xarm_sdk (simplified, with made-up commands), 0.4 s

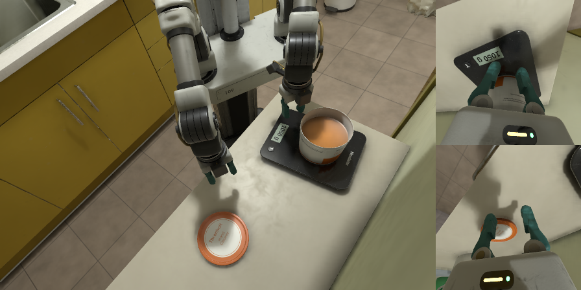R 452 -258 81, 10 6 -99, 1 100 6, 42. L 364 -4 81, 5 -3 -100, 2 100 -2, 27. Camera 745 -293 674, -53 8 -84, 38 91 -15
right.set_servo_cartesian([452.0, -257.8, 81.2, 176.6, 5.8, 179.3])
right.set_gripper_position(496)
left.set_servo_cartesian([364.5, -4.3, 81.3, -178.6, 2.8, 178.9])
left.set_gripper_position(321)

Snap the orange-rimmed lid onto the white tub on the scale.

right.set_servo_cartesian([495.1, -297.1, 78.0, 173.7, 11.0, 178.0])
left.set_servo_cartesian([406.6, -99.1, 76.2, -174.3, 9.4, 177.1])
